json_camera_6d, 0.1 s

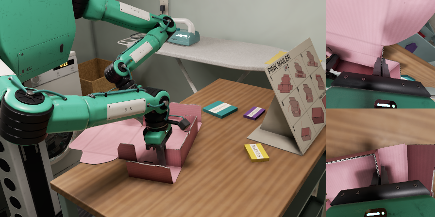R 0 164 1067, 13 90 41, -32 43 -84, 3. L -52 35 1282, 57 82 11, 32 -34 89, 2. Base. Camera 633, -5 -90 -44
{"right": {"position": [0.000, 0.164, 1.067], "rotation": [0.938, 0.026, -0.344, -0.321, 0.433, -0.842], "gripper": 0.003}, "left": {"position": [-0.052, 0.035, 1.282], "rotation": [-0.760, 0.469, 0.450, 0.317, -0.338, 0.886], "gripper": 0.002}, "base": [0.000, 0.000, 0.000]}

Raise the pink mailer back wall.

{"right": {"position": [0.002, 0.176, 1.073], "rotation": [0.938, 0.021, -0.345, -0.319, 0.435, -0.842], "gripper": 0.005}, "left": {"position": [-0.051, 0.036, 1.281], "rotation": [-0.761, 0.466, 0.450, 0.317, -0.337, 0.886], "gripper": 0.001}, "base": [0.000, 0.000, -0.001]}
